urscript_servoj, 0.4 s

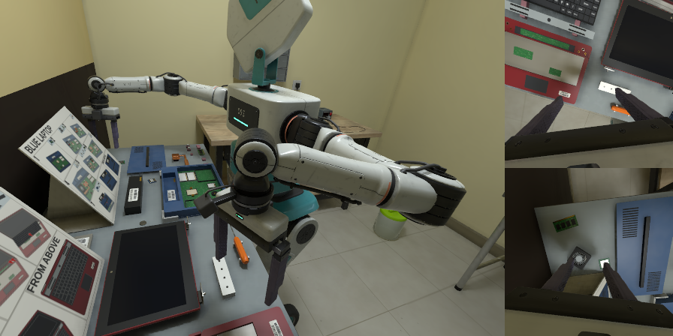R joints 99 53 -102 54 -79 88 -65, 556 -480 77, 3 6 -100, -91 41 0, 71. L joints 103 87 -90 118 -83 101 -132, 347 412 117, 0 0 -100, 28 -96 0, 128. Torso joints 284. Base. Camera 526 684 512, -49 -75 -45, -86 50 9
servoj([1.7267, 0.9330, -1.7770, 0.9496, -1.3867, 1.5312, -1.1408]) # right
rq_move(114) # right
servoj([1.7964, 1.5129, -1.5742, 2.0566, -1.4549, 1.7638, -2.3007]) # left
rq_move(0) # left
set_torso([0.284])
set_base([0.000, 0.000, 0.0000])

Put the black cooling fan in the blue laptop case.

servoj([1.6414, 1.0018, -1.6993, 0.9440, -1.2786, 1.3449, -0.8502]) # right
set_base([0.000, 0.000, -0.0001])
